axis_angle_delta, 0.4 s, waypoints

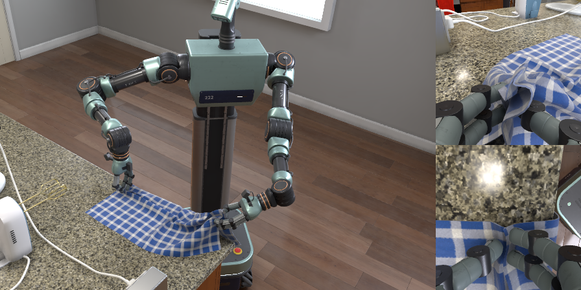R 377 -435 933, -1 1 -100, -77 64 1, 3, tips 0 -14 146, 12 8 147, -12 5 147. L 675 -116 1007, 8 -92 -37, -100 -9 0, 0, tips 0 10 146, 12 -7 148, -12 -5 147. Camera 1742 -362 2061, -81 17 -56, 17 98 6

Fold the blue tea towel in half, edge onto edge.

right position: -0.1 -0.1 -0.3; rotation: 0.48 0.86 -0.19 0.2; gripper: 0.0; thumb: 0.0 0.1 -0.1; index: 0.0 -0.7 -0.1; middle: 0.0 -0.1 -0.1
left position: 0.1 -0.1 0.0; thumb: 0.0 -1.7 -0.8; index: 0.0 1.5 -0.7; middle: 0.0 1.2 -0.6
